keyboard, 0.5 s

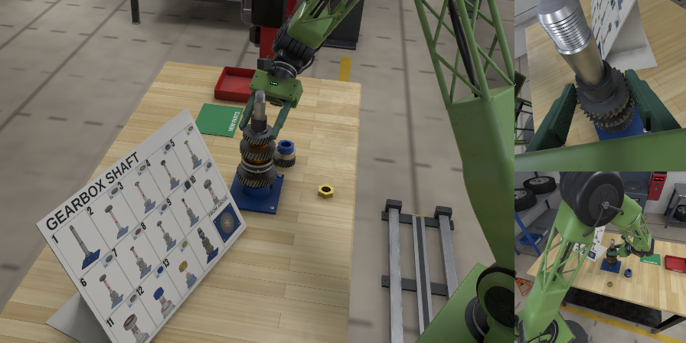R 30 716 1115, -35 54 -76, -91 0 42, 65. Base. Camera 1772, 2 60 80, 100 -4 0

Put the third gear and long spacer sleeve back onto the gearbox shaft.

> f11 x10
